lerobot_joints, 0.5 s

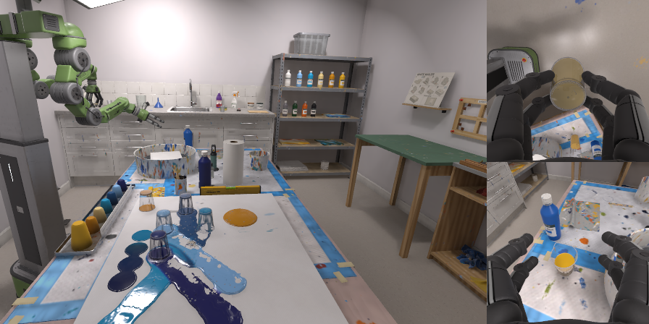R joints -12 -24 55 72 109 79 -55, 595 -268 239, 65 -57 -50, -65 -76 1, 92, tips 18 -54 147, 18 54 146, -18 53 147, -18 -53 146. L joints 12 17 73 24 119 149 -73, 583 301 316, 0 0 -100, 100 0 0, 34, tips 18 25 146, 18 -25 146, -18 -23 146, -18 23 146. Torso joints 785. Base. Camera -878 -1457 559, 89 34 -31, 37 -93 3
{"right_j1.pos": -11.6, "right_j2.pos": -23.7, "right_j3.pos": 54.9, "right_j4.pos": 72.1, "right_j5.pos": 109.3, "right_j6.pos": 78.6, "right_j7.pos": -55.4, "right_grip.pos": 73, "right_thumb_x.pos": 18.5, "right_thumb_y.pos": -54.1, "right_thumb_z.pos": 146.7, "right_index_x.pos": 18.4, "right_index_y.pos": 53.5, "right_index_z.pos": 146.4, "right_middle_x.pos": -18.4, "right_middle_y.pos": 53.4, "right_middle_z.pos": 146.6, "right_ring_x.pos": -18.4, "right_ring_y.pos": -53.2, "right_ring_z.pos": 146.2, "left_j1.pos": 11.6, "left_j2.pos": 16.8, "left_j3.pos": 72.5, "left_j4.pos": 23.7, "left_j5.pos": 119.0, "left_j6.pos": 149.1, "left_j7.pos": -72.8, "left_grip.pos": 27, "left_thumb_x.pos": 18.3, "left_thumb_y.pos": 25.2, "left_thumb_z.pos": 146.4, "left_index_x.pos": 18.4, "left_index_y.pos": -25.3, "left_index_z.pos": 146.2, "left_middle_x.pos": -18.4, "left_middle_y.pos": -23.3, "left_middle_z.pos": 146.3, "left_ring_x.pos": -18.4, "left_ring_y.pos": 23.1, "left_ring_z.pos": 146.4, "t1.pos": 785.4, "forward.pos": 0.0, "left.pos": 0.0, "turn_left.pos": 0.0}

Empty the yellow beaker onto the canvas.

{"right_j1.pos": -13.6, "right_j2.pos": -16.3, "right_j3.pos": 39.3, "right_j4.pos": 62.2, "right_j5.pos": 104.9, "right_j6.pos": 65.9, "right_j7.pos": -33.3, "right_grip.pos": 73, "right_thumb_x.pos": 18.5, "right_thumb_y.pos": -54.3, "right_thumb_z.pos": 146.7, "right_index_x.pos": 18.4, "right_index_y.pos": 54.1, "right_index_z.pos": 146.2, "right_middle_x.pos": -18.4, "right_middle_y.pos": 53.8, "right_middle_z.pos": 146.6, "right_ring_x.pos": -18.4, "right_ring_y.pos": -53.7, "right_ring_z.pos": 146.2, "left_j1.pos": 11.6, "left_j2.pos": 16.8, "left_j3.pos": 72.5, "left_j4.pos": 23.7, "left_j5.pos": 119.0, "left_j6.pos": 149.1, "left_j7.pos": -72.8, "left_grip.pos": 15, "left_thumb_x.pos": 18.6, "left_thumb_y.pos": 17.9, "left_thumb_z.pos": 144.4, "left_index_x.pos": 19.4, "left_index_y.pos": -15.5, "left_index_z.pos": 143.5, "left_middle_x.pos": -17.4, "left_middle_y.pos": -14.5, "left_middle_z.pos": 143.5, "left_ring_x.pos": -17.4, "left_ring_y.pos": 16.1, "left_ring_z.pos": 145.4, "t1.pos": 785.5, "forward.pos": 0.1, "left.pos": 0.1, "turn_left.pos": 0.0}
